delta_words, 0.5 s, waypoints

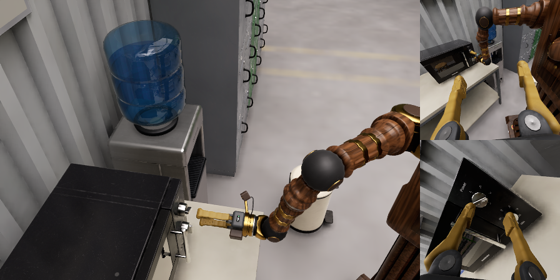R -50 898 625, -98 0 20, 6 95 30, 58. L 446 686 277, -60 17 78, 78 -12 62, 100. Camera 1945, -2 68 73, 100 3 0

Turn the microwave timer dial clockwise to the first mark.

R right 3 down 47 near 1 tipaway 37 tipright 7 L right 0 tipaway 0
